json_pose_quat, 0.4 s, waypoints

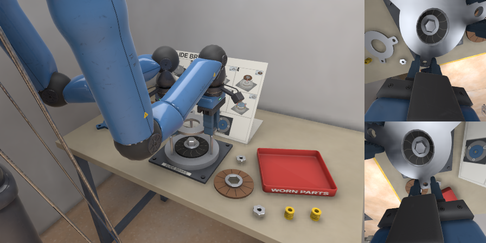R 448 -188 134, -1 0 -100, 99 13 -1, 28. L 369 -85 135, -1 0 -100, -38 -92 0, 28. Base. Camera -140 -574 586, 65 56 -52, 63 -77 -4
{"right": {"position": [0.448, -0.188, 0.134], "rotation": [0.002, -0.659, -0.752, 0.002], "gripper": 0.028}, "left": {"position": [0.369, -0.085, 0.135], "rotation": [0.000, -0.981, 0.195, 0.003], "gripper": 0.028}, "base": [0.000, 0.000, 0.000]}

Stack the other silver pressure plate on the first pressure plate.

{"right": {"position": [0.442, -0.149, 0.152], "rotation": [0.000, -0.659, -0.752, 0.000], "gripper": 0.001}, "left": {"position": [0.363, -0.045, 0.154], "rotation": [0.000, -0.981, 0.195, 0.001], "gripper": 0.001}}
